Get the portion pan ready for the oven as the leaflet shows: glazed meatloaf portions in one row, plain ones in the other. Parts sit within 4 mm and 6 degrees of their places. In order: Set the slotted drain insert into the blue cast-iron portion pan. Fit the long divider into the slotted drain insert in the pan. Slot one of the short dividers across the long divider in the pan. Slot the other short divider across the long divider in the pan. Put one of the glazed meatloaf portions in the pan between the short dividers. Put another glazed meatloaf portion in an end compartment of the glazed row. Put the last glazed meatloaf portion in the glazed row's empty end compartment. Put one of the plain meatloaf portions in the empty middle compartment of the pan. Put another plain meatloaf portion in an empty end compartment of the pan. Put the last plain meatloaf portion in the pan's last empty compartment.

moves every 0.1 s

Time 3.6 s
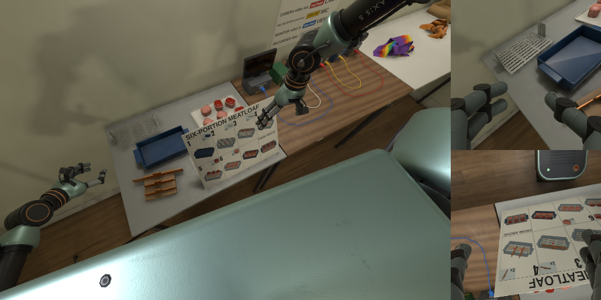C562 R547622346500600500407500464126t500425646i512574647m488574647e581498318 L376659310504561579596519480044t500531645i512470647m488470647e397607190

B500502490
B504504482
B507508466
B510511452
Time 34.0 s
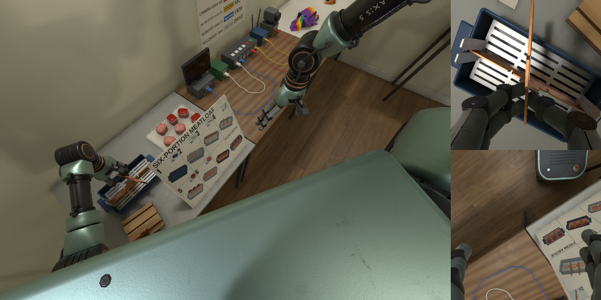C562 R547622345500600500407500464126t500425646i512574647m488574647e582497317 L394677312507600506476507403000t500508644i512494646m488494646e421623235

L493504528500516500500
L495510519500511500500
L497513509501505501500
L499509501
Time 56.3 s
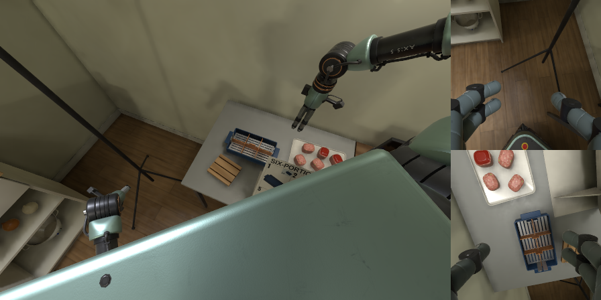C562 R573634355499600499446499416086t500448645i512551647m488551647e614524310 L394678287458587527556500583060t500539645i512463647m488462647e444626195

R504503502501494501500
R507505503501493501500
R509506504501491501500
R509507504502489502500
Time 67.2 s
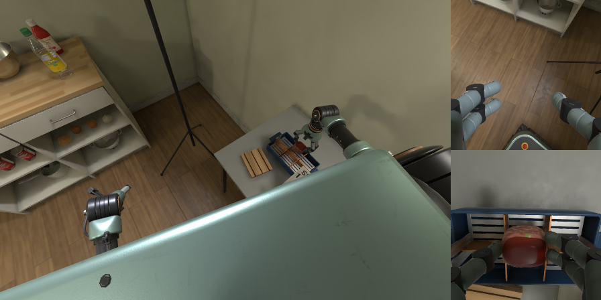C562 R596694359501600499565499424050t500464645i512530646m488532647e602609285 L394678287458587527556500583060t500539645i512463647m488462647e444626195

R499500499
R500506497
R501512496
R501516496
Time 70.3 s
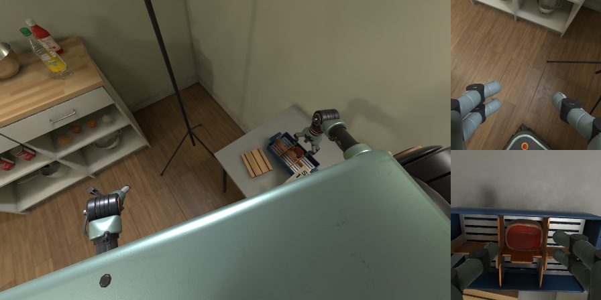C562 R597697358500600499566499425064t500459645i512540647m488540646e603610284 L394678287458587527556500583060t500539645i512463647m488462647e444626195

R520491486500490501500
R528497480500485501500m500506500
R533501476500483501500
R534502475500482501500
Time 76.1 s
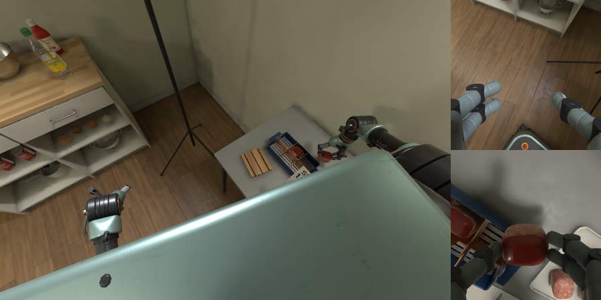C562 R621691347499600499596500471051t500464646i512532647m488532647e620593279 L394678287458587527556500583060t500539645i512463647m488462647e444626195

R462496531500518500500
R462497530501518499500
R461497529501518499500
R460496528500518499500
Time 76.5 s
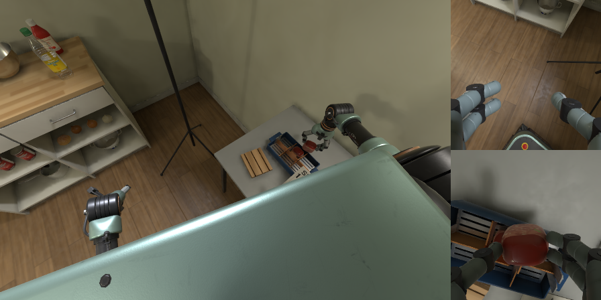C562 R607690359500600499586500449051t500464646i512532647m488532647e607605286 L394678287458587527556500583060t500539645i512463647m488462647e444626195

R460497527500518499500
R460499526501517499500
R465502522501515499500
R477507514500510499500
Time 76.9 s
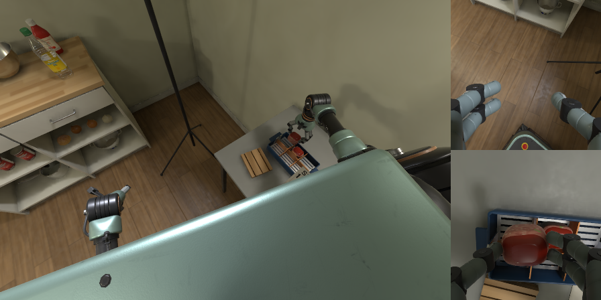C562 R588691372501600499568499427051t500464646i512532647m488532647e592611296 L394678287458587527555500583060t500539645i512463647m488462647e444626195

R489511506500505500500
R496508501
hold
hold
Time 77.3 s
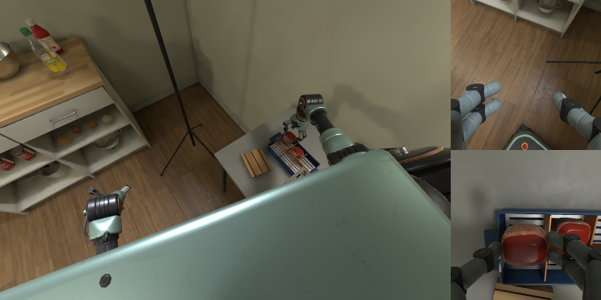C562 R585694374501600499564499424051t500464646i512532647m488532647e587612298 L394678286458587527556500583060t500539645i512463647m488462647e444626195

hold
R500505498501500500500
R501512497502500501500
R501516497
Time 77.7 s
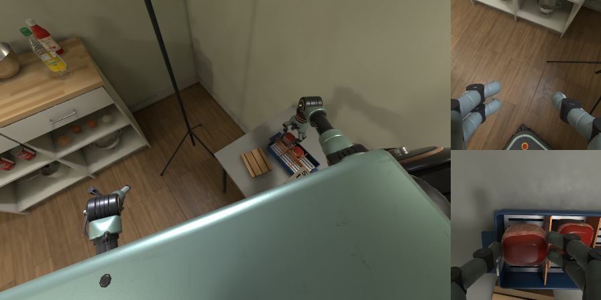C562 R585696374500600500564500424051t500464646i512532647m488532647e587613298 L394678287458587527556500583060t500539645i512463647m488462647e444626195

R500516498
R500515499
R500511499
R499505499
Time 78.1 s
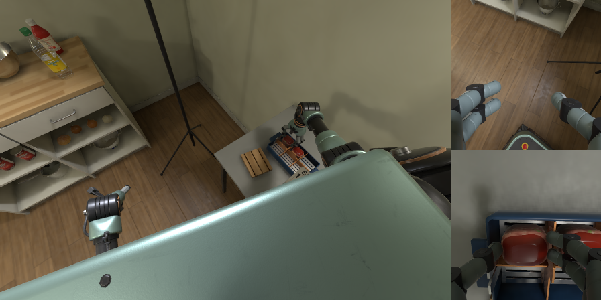C562 R585704373499600500565500424051t500464646i512532647m488532647e583613300 L394678286458587527556500583060t500539645i512463647m488462647e444626195

hold
hold
hold
hold
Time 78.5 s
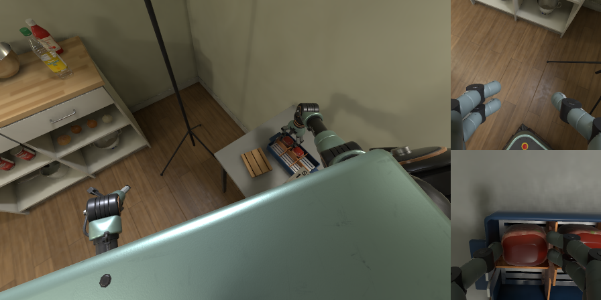C562 R585705373500600500565501424051t500464646i512532647m488532647e583613300 L394678286458587527556500583060t500539645i512463647m488462647e444626195

hold
R500497499t500502500i500499500m500498500
R500495499t500501500i500499500m500499500
R499490499t500498500i500502500m500502500
R499485499t500498500i500502500m500502500
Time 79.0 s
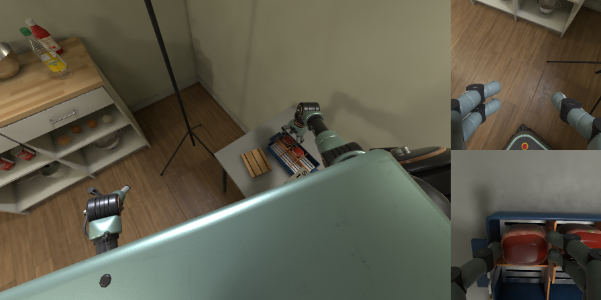C562 R585703373500600501565501424053t500463646i512532647m488533647e584613299 L394678286458587527556500583060t500539645i512463647m488462647e444626195

R500484498i500502500m500502500
R500486499t500501500i500503500m500502500
R500491499t500501500
hold
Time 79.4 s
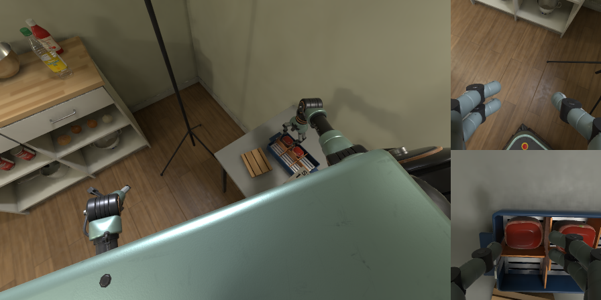C562 R585697373500600501565501424055t500463646i512535647m488535647e587613298 L394678287458587527556500583060t500539645i512463647m488462647e444626195

hold
R499502500500502500500t500504500i500495500m500496500
R499504500500505500500t500503500i500498500m500498500
R499507500500506500500t500505499i500496499m500496499
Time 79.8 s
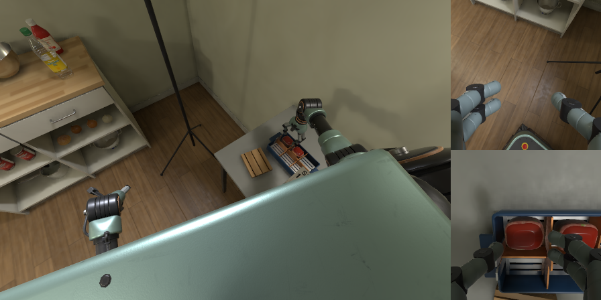C562 R585699374500600500562500421051t500465646i512533647m488533647e586613299 L394678287458587527556500583060t500539645i512463647m488462647e444626195

R500510501500506499500t500501500i500499500m500499500
R500511501t500504499i500496499m500496499
R499510500500501500500t500500501i500500501m500500501
R499505499t500504500i500498500m500498500
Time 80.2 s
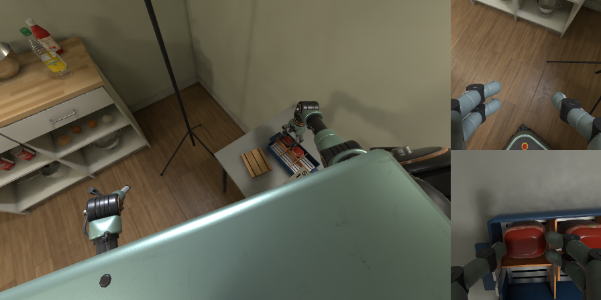C562 R585704374500600500557500418046t500468645i512531646m488531646e582612302 L394678287458587527556500583060t500539645i512463647m488462647e444626195

R500501498t500499500i500500501m500500501
hold
Rt500499500
Rt500504500i500495499m500495499
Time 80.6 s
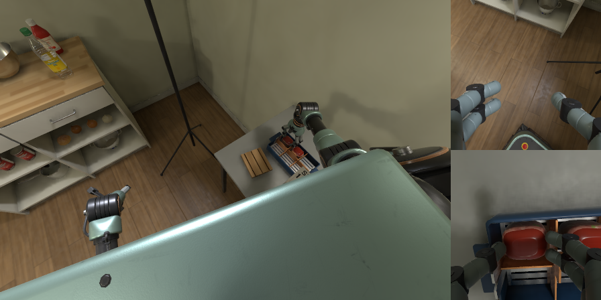C562 R585704374500600500557500418046t500468645i512531647m488531647e582613302 L394678287458587527556500583060t500539645i512463647m488462647e444626195

Rt500510500i500494499m500494499
Rt500505500i500494500m500494500
Rt500501500i500499500m500499500
R500499499t500502499i500496499m500497499
Rt500505498i500495498m500495498
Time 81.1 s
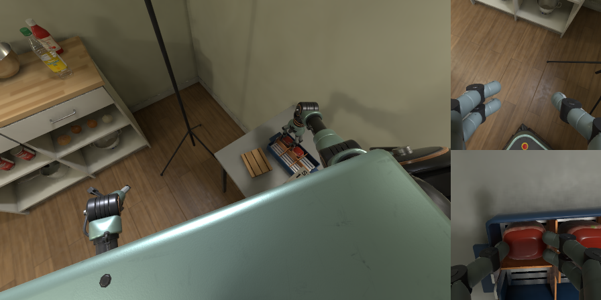C562 R585704374500600500557500418038t500472645i512527647m488527646e582613302 L394678287458587527556500583060t500539645i512463647m488462647e444626195

Ri500496499m500496499
Rt500506499i500495499m500495499
hold
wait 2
R498499497
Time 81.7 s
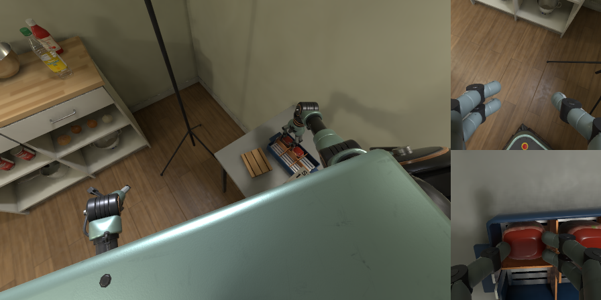C562 R585704374500600500557500418037t500473645i512527646m488527646e582613302 L394678287458587527556500583060t500539645i512463647m488462647e444626195

R497499495
hold
hold
hold
Rt500502500i500498500m500498500
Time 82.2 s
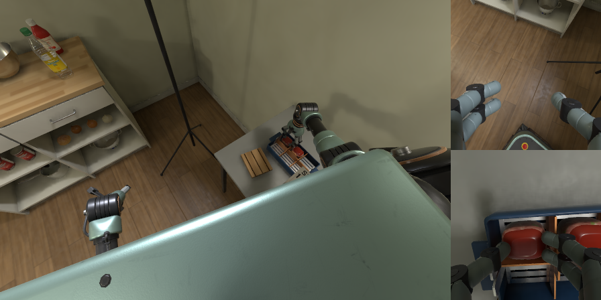C562 R584704373500600500557500418036t500473645i512527647m488526646e582613300 L394678287458587527556500583060t500539645i512463647m488462647e444626195

Rt500501500i500501500m500501500
Rt500498500i500502500m500502500
Rt500497500i500503500m500503500
Ri500502500m500502500
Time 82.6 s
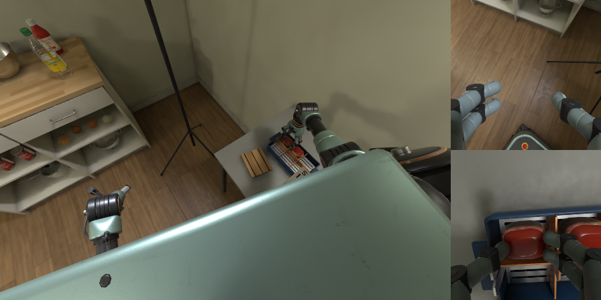C562 R584704373500600500557500418040t500471645i512529647m488528647e582613300 L394678287458587527556500583060t500539645i512463647m488462647e444626195

hold
R500495498
R500487498
R500482499t500499500
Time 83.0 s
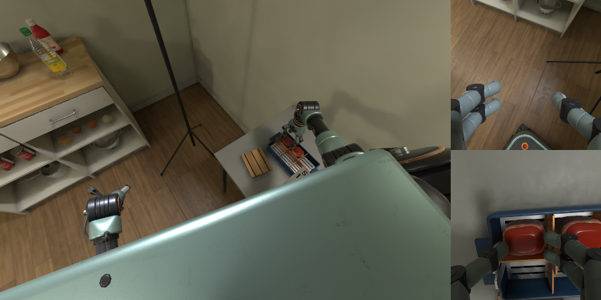C562 R585701373500600500557500418042t500470645i512529647m488529647e584613299 L394678286458587527556500583060t500539645i512463647m488462647e444626195

R500482499
R499486499
hold
hold
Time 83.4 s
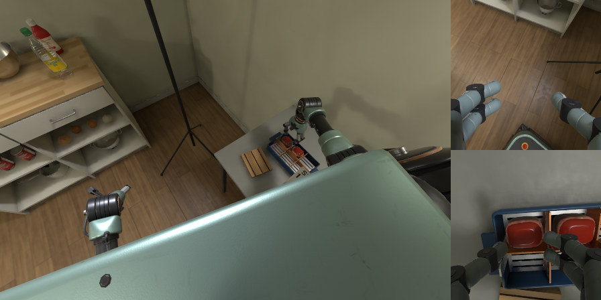C562 R584697373500600500557500418043t500469645i512529647m488529647e586613298 L394678287458587527556500583060t500539645i512463647m488462647e444626195

R500499499
hold
R502494497t500492500i500508500m500509500
R506487495500502500500t500483500i500517500m500517500
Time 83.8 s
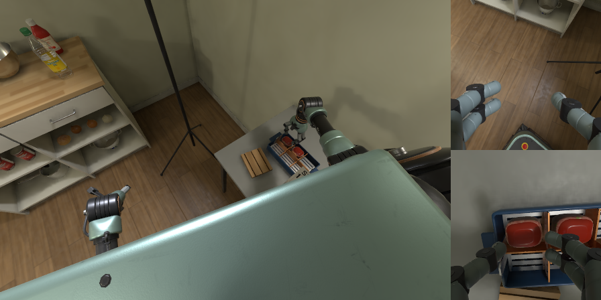C562 R585696373500600500557500418045t500468645i512530647m488531647e587613297 L394678286458587527556500583060t500539645i512463647m488462647e444626195

R515488488500505500500t500480500i500521500m500521500
R529496477500509501500m500515500
R538503470500512501500
R542506467499514501500
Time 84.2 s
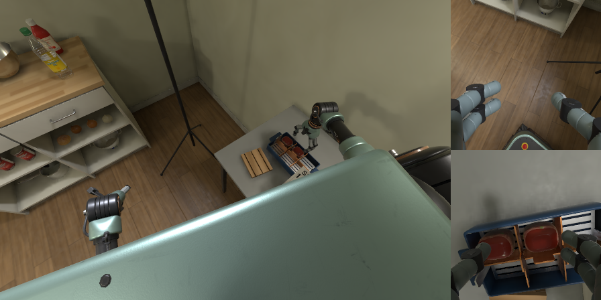C562 R598694363500600500544500410085t500449646i512551647m488550647e599610289 L394678287458587528556500583060t500539645i512463647m488462647e444626195

R542506467499514501500i500501500
R542505467500514500500
R540503467500514500500
R542502466500515500500
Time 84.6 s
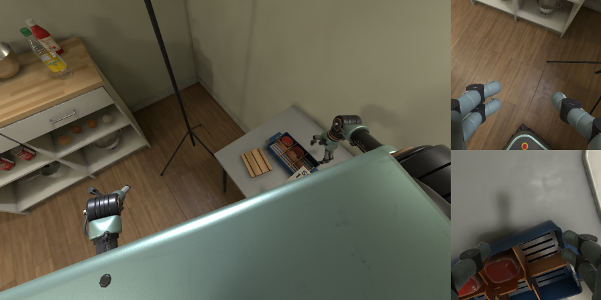C562 R617697349499600499523499403086t500448645i512551647m488551647e613602281 L394678287458587527556500583060t500539645i512463647m488462647e444626195

R541502467500514500500
R538501469500513500500
R533500472500511499500
R523499480500508499500
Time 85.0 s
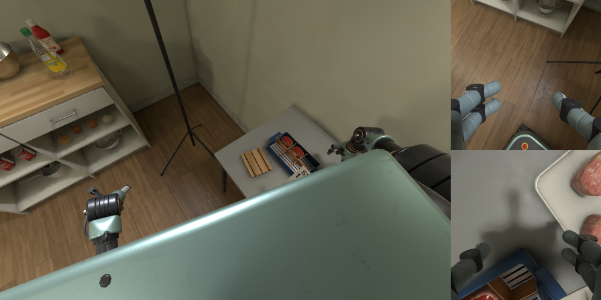C562 R633698337500600500506500400086t500448645i512551647m488551647e621592275 L394678287458587528556500583060t500539645i512463647m488462647e444626196

R514499488500505500500
hold
hold
hold
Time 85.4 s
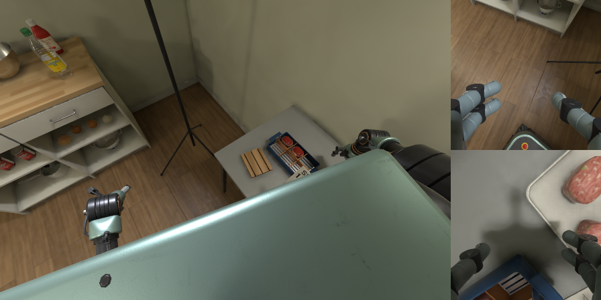C562 R635698335499600500502500400086t500448645i512551647m488551647e623590274 L394678287458587527556500583060t500539645i512463647m488462647e444626195

R499499499
B500500499
B500500490
B499500473
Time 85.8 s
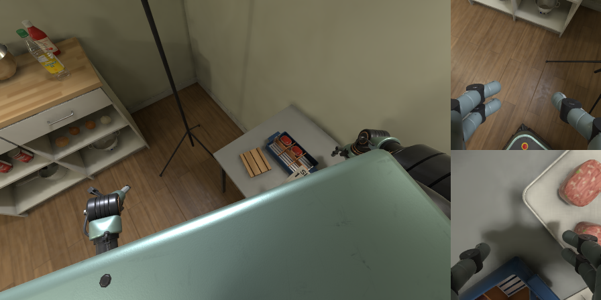C562 R635698335500600499503499400086t500448645i512551647m488551647e622590276 L394678287458587527556500583060t500539645i512463647m488462647e445626195

B498499456
B498499446
R501499498500500500500 B498499441
B498500443
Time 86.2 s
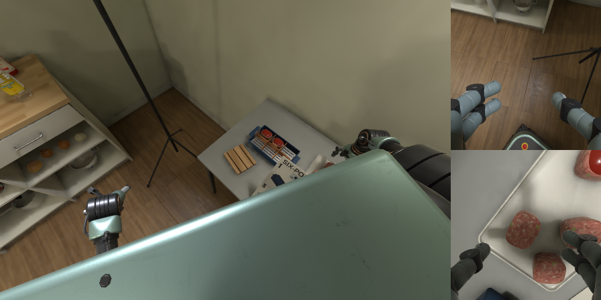C562 R635698335500600499503499400086t500448645i512551647m488551647e621590277 L394677287458587527556500583060t500539645i512463647m488462647e444626194

B499500455
B499500470
B500500488
hold
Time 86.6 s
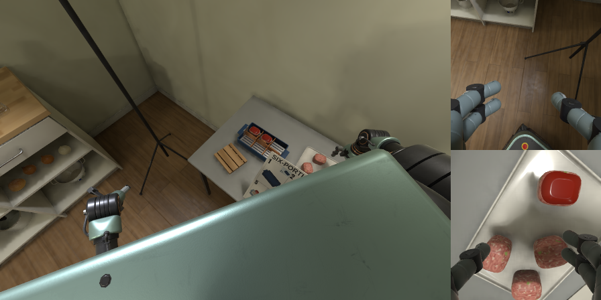C562 R635698336499600499503499400086t500448645i512551647m488551647e623590275 L394678287458587527555500583060t500539645i512463647m488462647e444626196

hold
hold
hold
hold
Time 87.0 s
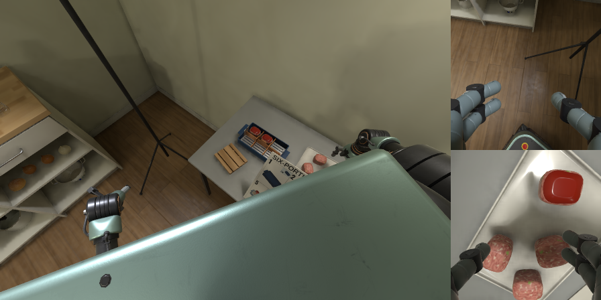C562 R635698335500600499503499400086t500448645i512551647m488551647e623590274 L394678287458587527556500583060t500539645i512463647m488462647e444626195

R505499494500502500500
R511499489500504500500
R518499484500507500500
R524500479500508500500
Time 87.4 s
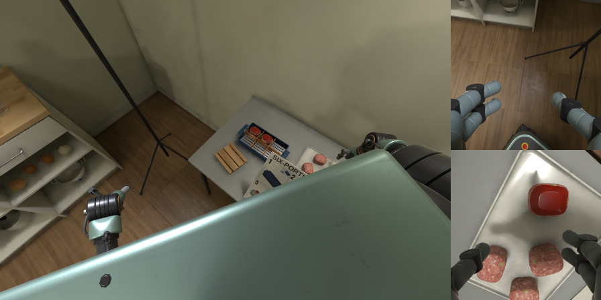C562 R642698330499600499495499400086t500448645i512551647m488551647e624588273 L394678287458587527556500583060t500539645i512463647m488462647e444626195

R526500477500509500500
R523500480500508500500
R518499484500507499500
R511499489500504499500
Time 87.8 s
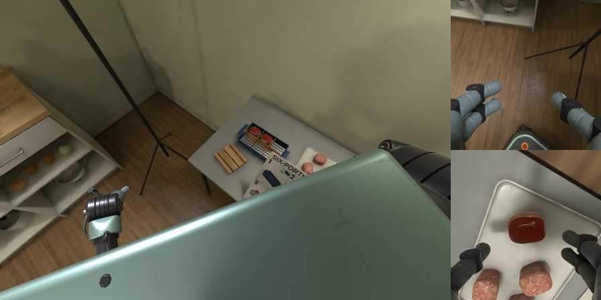C562 R651698323500600499484499401086t500448645i512551647m488551647e626585272 L394678287458587528556500583060t500539645i512463647m488462647e444626196

R506499494500502500500
R501499497
hold
hold
R499504500t500505500i500496500m500496500
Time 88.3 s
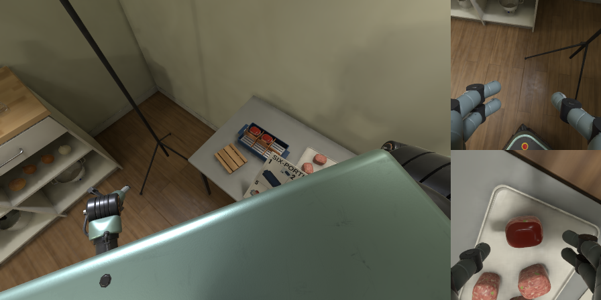C562 R652698322499600499483499401086t500448645i512551647m488551647e626585271 L394678287458587527556500583060t500539645i512463647m488462647e444626195

R498511501500501499500t500512500i500489500m500488500
R498516501i500489500
R498517501t500508500i500488500m500488500
R499515500t500504500i500488500m500488500
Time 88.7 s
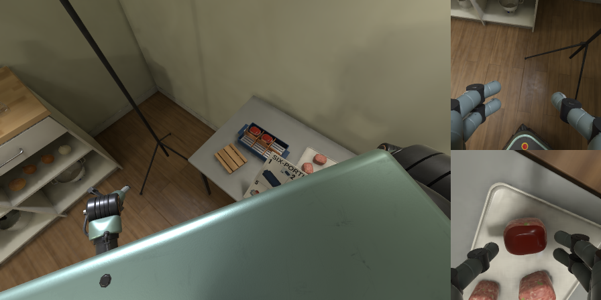C562 R651704323500600499482499402065t500459646i512542647m488541647e621593273 L394678287458587527556500583060t500539645i512463647m488462647e444626196

R499511499t500505500i500490500m500495500
R499506499i500495500m500495500
Rt500505500i500501500m500496500
Rt500502499i500498499m500497499
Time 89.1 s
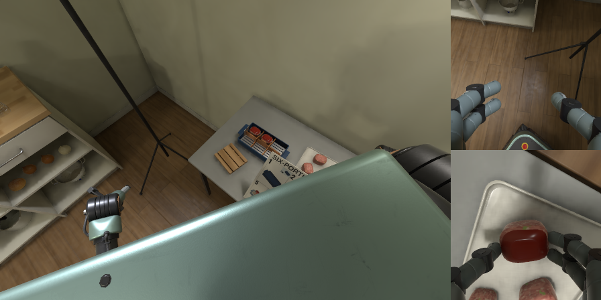C562 R651708323500600499482499402053t500463646i512534647m488532647e618597274 L394678287458587527556500583060t500539645i512463647m488462647e444626196

Rt500504499i500495499m500497499
Ri500494499
Rt500504500m500497500
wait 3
R500488499
R498479500500501500500
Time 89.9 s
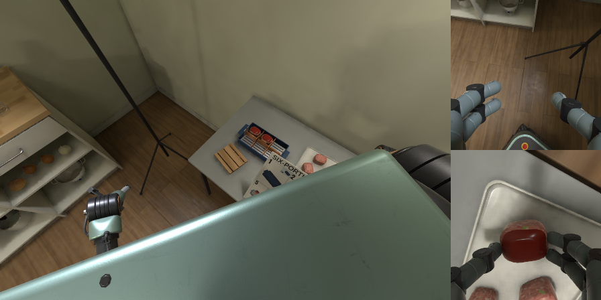C562 R651707323500600499482499402051t500464646i512532646m488531647e620595273 L394678287458587527556500583060t500539645i512463647m488462647e444626195

R492476504500506500500
R484478508500512501500
R479482511500516501500
R476487512500518500500
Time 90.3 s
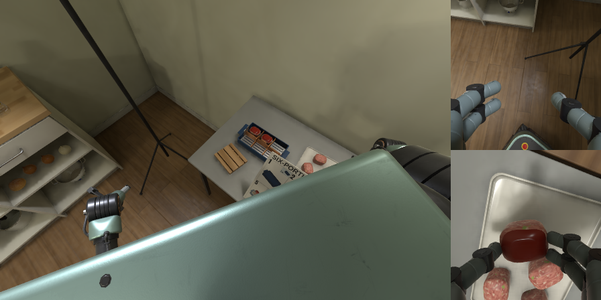C562 R647699326500600499470499405051t500464646i512532646m488531647e626585272 L394678287458587528556500583060t500539645i512463647m488462647e444626196

R476491513500518500500t500505499m500497499
R476492513500519501500
R476492514500520501500
R476493513500519500500
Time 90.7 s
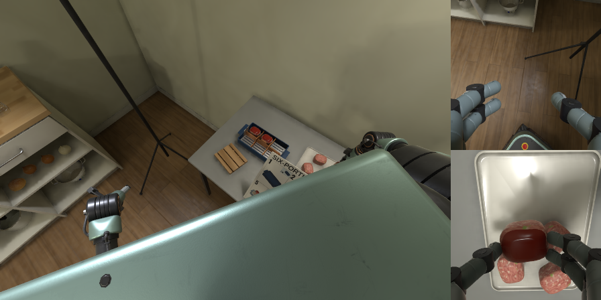C562 R635695332499600499441498419050t500464645i512532646m488531646e626584273 L394678287458587527556500583060t500539645i512463647m488462647e444626195

R475494512500518500500
R475494513500519501500
R476494513500519500500
R475494513500519500500
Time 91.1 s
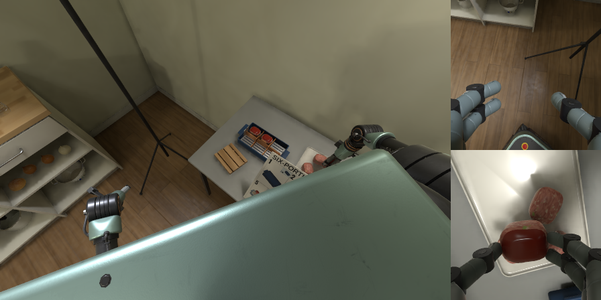C562 R625693338499600499421498439050t500464645i512532646m488531646e624587275 L394678287458587527556500583060t500539645i512463647m488462647e444626195

R475494513500519500500
R475495512500519500500
R475495512500519500500
R474495513501519500500
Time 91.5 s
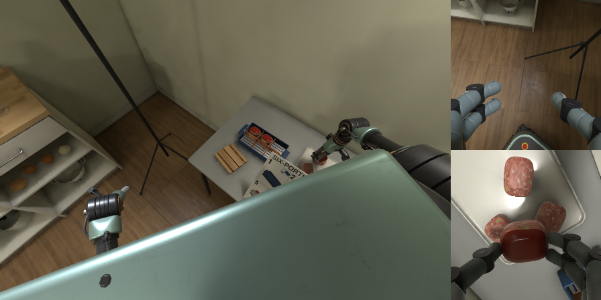C562 R614691344498600499407498464050t500464645i512532646m488531646e621593276 L394678287458587527556500583060t500539645i512463647m488462647e444626195

R475495512501519500500
R475495512500519500500
R476495512500519500500
R475495512500519500500
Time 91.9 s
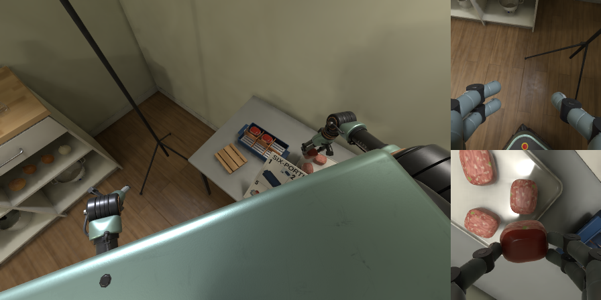C562 R603690350498600500400498492050t500464645i512532646m488531646e615599278 L394678287458587527556500583060t500539645i512463647m488462647e444626195

R474496512500519500500
R474496512500519500500
R475496512500519500500
R475496512501519500500
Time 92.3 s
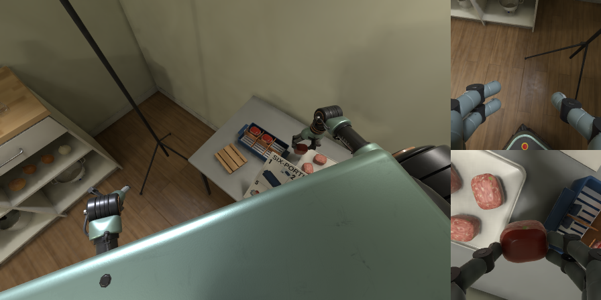C562 R592689355499600500402499521050t500464645i512532646m488531646e608606281 L394678287458587527556500583060t500539645i512463647m488462647e444626195

R475497512501519500500
R475498512500518500500
R475499512500519500500
R475499512500519500500
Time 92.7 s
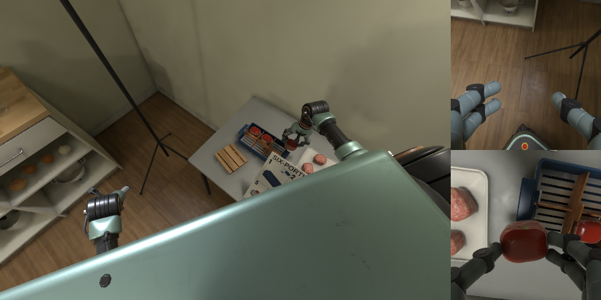C562 R581688361499600501412498548050t500464645i512532646m488531646e598613285 L394678287458587527555500583060t500539645i512463647m488462647e444626195

R475501511500518500500
R477504510500516500500
R485509506500511500500
R492512503501506500500
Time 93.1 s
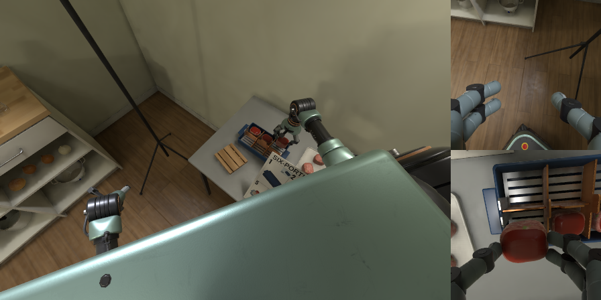C562 R572691365499600500426499567050t500464645i512532646m488531646e588617289 L394678287458587527555500583060t500539645i512463647m488462647e444626195

R497508500
hold
R500499499500500500500
hold
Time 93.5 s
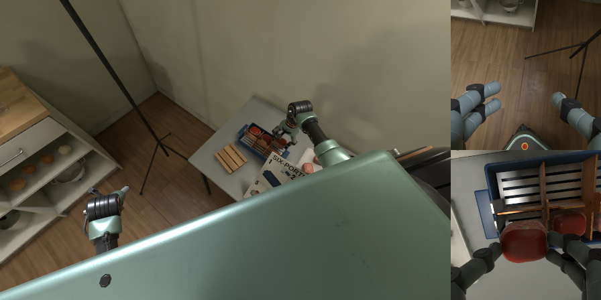C562 R572694366499600501427499568050t500464645i512532646m488531646e586617289 L394678287458587527556500583060t500539645i512463647m488462647e444626195

hold
R499505501500501499500
R499512502499502498500
R499516501
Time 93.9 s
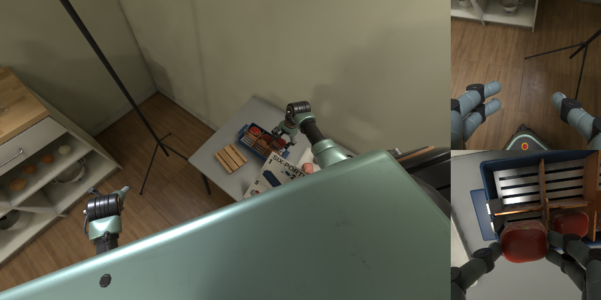C562 R571697366500600500428500570050t500464645i512532646m488531646e584618290 L394678287458587527556500583060t500539645i512463647m488462647e444626195

R500517500
R500516498
R500512498
R500506499
